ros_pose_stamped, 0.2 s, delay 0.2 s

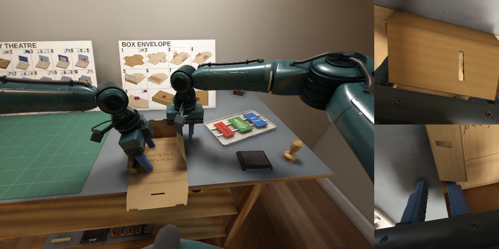R 498 -42 17, 0 0 -100, 1 100 0, 28. L 430 74 15, 0 -25 -97, 100 0 0, 80. Base. Head -6 38. Camera 114 -9 373, 78 -8 -62, -10 -99 0
right_pose: {position: {x: 0.4979, y: -0.0420, z: 0.0174}, orientation: {x: 0.007, y: 1.000, z: 0.002, w: 0.002}}
right_gripper: {position: 0.0276}
left_pose: {position: {x: 0.4298, y: 0.0741, z: 0.0151}, orientation: {x: 0.702, y: 0.701, z: -0.089, w: 0.091}}
left_gripper: {position: 0.0800}
base: {forward: 0.0000, left: 0.0000, turn_left: 0.000}
head: {pan: -0.105, tilt: 0.664}

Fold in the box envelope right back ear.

right_pose: {position: {x: 0.4828, y: -0.0365, z: 0.0166}, orientation: {x: 0.007, y: 1.000, z: 0.003, w: 0.002}}
right_gripper: {position: 0.0278}
left_pose: {position: {x: 0.4295, y: 0.0745, z: 0.0051}, orientation: {x: 0.703, y: 0.700, z: -0.086, w: 0.092}}
left_gripper: {position: 0.0803}
base: {forward: 0.0001, left: 0.0001, turn_left: 0.000}
